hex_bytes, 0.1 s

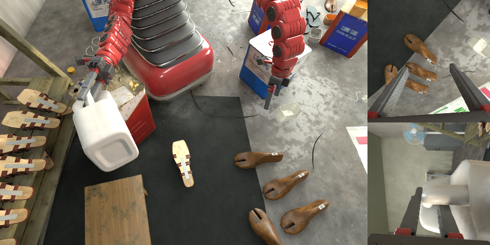R -280 498 345, -16 -8 -98, 6 99 -9, 24. L 347 725 501, 8 98 -17, 63 8 77, 80. Camera 1102, -1 88 48, 100 1 0

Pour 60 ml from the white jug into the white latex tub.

81D7FE7DD85080483BFFF800800800800800800000
